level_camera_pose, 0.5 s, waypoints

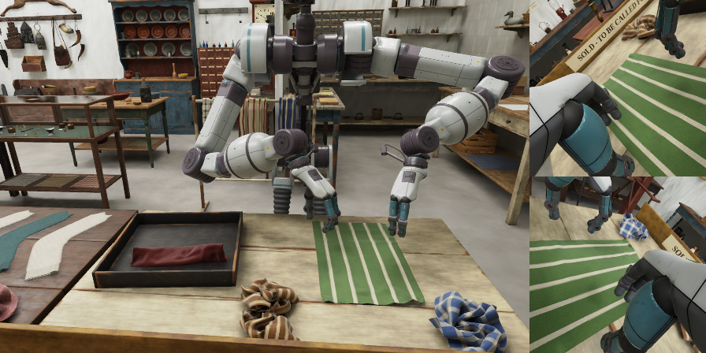R 158 513 955, 1 100 1, 57 1 -82, 65, tips 22 15 153, 30 101 154, 6 101 154. L 387 514 925, 1 100 -1, 45 0 89, 65, tips 21 -15 153, 30 -101 154, 6 -101 155. Base. Camera 1402, -1 36 93, 100 2 0
R540628489501600501557501418065t500500500i500500500m500500500 L597628481501600499545500589065t500500500i500500500m500500500 B500500500

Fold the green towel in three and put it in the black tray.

R541636458500600498507498400064 L592636453500600497522503598065
